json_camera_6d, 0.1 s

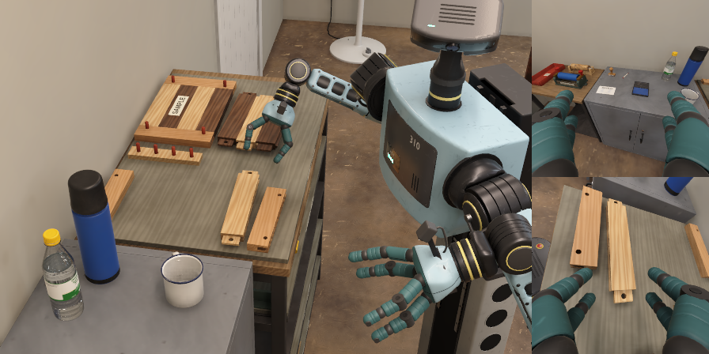R -8 -65 1934, -40 92 -2, -91 -40 -4, 68, tips 19 -42 131, 19 42 131, -19 42 131, -19 -42 131. L 151 173 1120, -92 35 17, -7 -57 82, 112, tips 19 66 131, 19 -66 131, -19 -66 131, -19 66 131. Base. Camera 1222, -1 -80 -60
{"right": {"position": [-0.008, -0.065, 1.934], "rotation": [0.045, -0.003, -0.999, -0.915, -0.402, -0.040], "gripper": 0.068, "thumb": [0.019, -0.042, 0.131], "index": [0.019, 0.042, 0.131], "middle": [-0.019, 0.042, 0.131], "ring": [-0.019, -0.042, 0.131]}, "left": {"position": [0.151, 0.173, 1.120], "rotation": [-0.386, -0.741, -0.549, -0.066, -0.571, 0.818], "gripper": 0.112, "thumb": [0.019, 0.066, 0.131], "index": [0.019, -0.066, 0.131], "middle": [-0.019, -0.066, 0.131], "ring": [-0.019, 0.066, 0.131]}, "base": [0.000, 0.000, 0.000]}

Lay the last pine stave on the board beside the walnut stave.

{"right": {"position": [-0.022, -0.044, 1.913], "rotation": [0.014, -0.049, -0.999, -0.946, -0.325, 0.003], "gripper": 0.058, "thumb": [0.019, -0.039, 0.131], "index": [0.019, 0.038, 0.131], "middle": [-0.019, 0.038, 0.131], "ring": [-0.019, -0.038, 0.131]}, "left": {"position": [0.151, 0.173, 1.120], "rotation": [-0.386, -0.742, -0.548, -0.066, -0.570, 0.819], "gripper": 0.112, "thumb": [0.019, 0.066, 0.131], "index": [0.019, -0.066, 0.131], "middle": [-0.019, -0.066, 0.131], "ring": [-0.019, 0.066, 0.131]}, "base": [0.000, 0.000, 0.000]}
